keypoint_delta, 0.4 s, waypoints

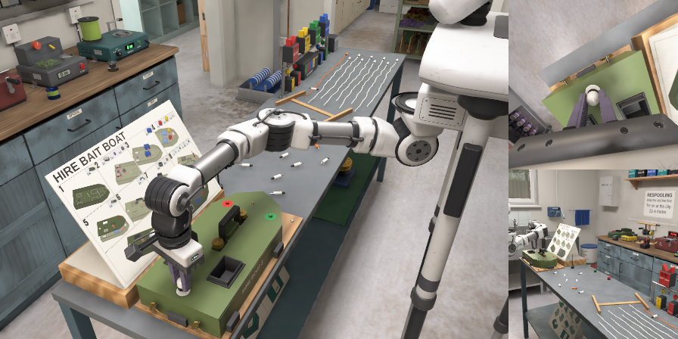R -165 684 621, 0 100 0, -75 0 66, 21. Base. Camera 790, -1 55 84, 100 2 0

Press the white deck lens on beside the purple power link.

R500506500485501513516501485 B500500500
